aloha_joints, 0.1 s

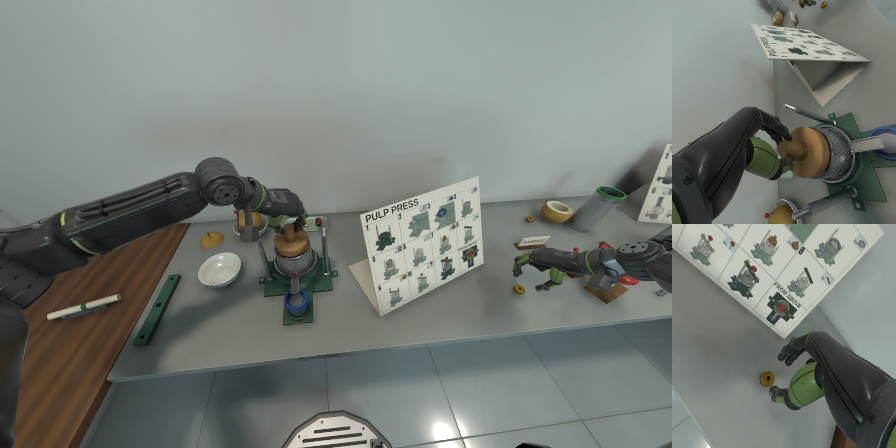R joints 77 83 -107 63 143 -44 -73, 423 -595 66, 0 0 -100, 90 43 0, 42, tips 15 18 124, 24 75 125, 6 75 126, -10 40 66, -21 39 60. L joints 85 41 -82 103 77 -57 -9, 526 77 226, 27 10 -96, -37 93 0, 20, tips 15 -29 124, 24 -64 125, 6 -65 125, -10 -43 56, -22 -42 51. Torso joints 450. Base. Camera 106 -10 624, 73 -6 -68, -8 -100 0
[1.485, 0.708, -1.426, 1.800, 1.337, -0.990, -0.161, 0.21, 0.015, -0.029, 0.124, 0.024, -0.064, 0.125, 0.006, -0.065, 0.125, -0.010, -0.043, 0.056, -0.022, -0.042, 0.051, 1.349, 1.445, -1.860, 1.096, 2.494, -0.771, -1.270, 0.44, 0.015, 0.018, 0.124, 0.024, 0.075, 0.125, 0.006, 0.075, 0.126, -0.010, 0.040, 0.066, -0.021, 0.039, 0.060, 0.450, 0.000, 0.000, 0.000]

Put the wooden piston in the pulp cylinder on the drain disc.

[1.460, 0.710, -1.433, 1.801, 1.313, -0.970, -0.158, 0.06, 0.015, -0.046, 0.119, 0.022, -0.055, 0.122, 0.007, -0.057, 0.122, -0.010, -0.043, 0.056, -0.021, -0.042, 0.051, 1.349, 1.445, -1.860, 1.096, 2.495, -0.771, -1.270, 0.44, 0.015, 0.018, 0.124, 0.024, 0.075, 0.125, 0.006, 0.075, 0.126, -0.010, 0.040, 0.066, -0.021, 0.039, 0.060, 0.450, 0.000, 0.000, 0.000]
